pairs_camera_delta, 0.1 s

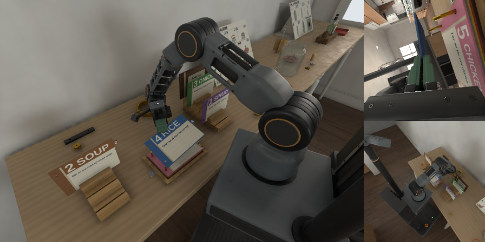R -71 33 688, 23 80 -55, 5 55 83, 2. Base. Camera 1445, -1 -74 -67

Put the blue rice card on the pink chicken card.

position x=+0 y=+6 z=+7 rotation rx=-3.0 ry=+2.7 rz=-2.2 grip=-2 | base forward=+0 left=+0 turn_left=+0.0
